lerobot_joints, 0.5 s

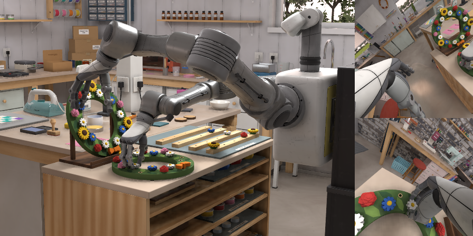R joints 86 18 -80 90 78 -47 13, 589 223 902, 0 0 -100, 19 98 0, 23, tips 15 31 134, 26 70 135, 7 70 135, -11 47 60. L joints 35 117 -22 120 100 -57 33, 523 498 1152, 0 0 -100, -100 0 0, 104, tips 9 10 133, 25 -112 135, 6 -113 135, -11 -113 131. Torso joints 664. Base. Camera -546 1704 1421, 53 -82 -19, -84 -54 1
{"right_j1.pos": 85.7, "right_j2.pos": 17.8, "right_j3.pos": -79.6, "right_j4.pos": 89.6, "right_j5.pos": 78.2, "right_j6.pos": -46.7, "right_j7.pos": 12.6, "right_grip.pos": 22, "right_thumb_x.pos": 15.4, "right_thumb_y.pos": 30.9, "right_thumb_z.pos": 133.7, "right_index_x.pos": 26.4, "right_index_y.pos": 70.2, "right_index_z.pos": 134.8, "right_middle_x.pos": 6.6, "right_middle_y.pos": 69.8, "right_middle_z.pos": 135.1, "right_ring_x.pos": -10.8, "right_ring_y.pos": 47.0, "right_ring_z.pos": 60.1, "left_j1.pos": 34.5, "left_j2.pos": 117.1, "left_j3.pos": -22.0, "left_j4.pos": 120.2, "left_j5.pos": 99.7, "left_j6.pos": -56.8, "left_j7.pos": 33.1, "left_grip.pos": 100, "left_thumb_x.pos": 8.8, "left_thumb_y.pos": 9.9, "left_thumb_z.pos": 133.1, "left_index_x.pos": 24.9, "left_index_y.pos": -112.5, "left_index_z.pos": 134.8, "left_middle_x.pos": 6.5, "left_middle_y.pos": -112.6, "left_middle_z.pos": 135.3, "left_ring_x.pos": -11.3, "left_ring_y.pos": -113.2, "left_ring_z.pos": 131.3, "t1.pos": 664.4, "forward.pos": 0.0, "left.pos": 0.0, "turn_left.pos": 0.0}

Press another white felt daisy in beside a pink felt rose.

{"right_j1.pos": 84.8, "right_j2.pos": 17.1, "right_j3.pos": -80.9, "right_j4.pos": 88.5, "right_j5.pos": 77.8, "right_j6.pos": -45.4, "right_j7.pos": 12.1, "right_grip.pos": 7, "right_thumb_x.pos": 19.4, "right_thumb_y.pos": 64.9, "right_thumb_z.pos": 119.7, "right_index_x.pos": 23.8, "right_index_y.pos": 54.9, "right_index_z.pos": 129.6, "right_middle_x.pos": 5.8, "right_middle_y.pos": 53.4, "right_middle_z.pos": 127.8, "right_ring_x.pos": -10.8, "right_ring_y.pos": 46.3, "right_ring_z.pos": 60.2, "left_j1.pos": 34.3, "left_j2.pos": 116.4, "left_j3.pos": -21.8, "left_j4.pos": 119.9, "left_j5.pos": 99.3, "left_j6.pos": -57.2, "left_j7.pos": 33.0, "left_grip.pos": 100, "left_thumb_x.pos": 8.8, "left_thumb_y.pos": 9.9, "left_thumb_z.pos": 133.1, "left_index_x.pos": 24.9, "left_index_y.pos": -112.5, "left_index_z.pos": 134.8, "left_middle_x.pos": 6.5, "left_middle_y.pos": -112.6, "left_middle_z.pos": 135.3, "left_ring_x.pos": -11.3, "left_ring_y.pos": -113.2, "left_ring_z.pos": 131.3, "t1.pos": 664.9, "forward.pos": -0.1, "left.pos": 0.1, "turn_left.pos": 0.0}
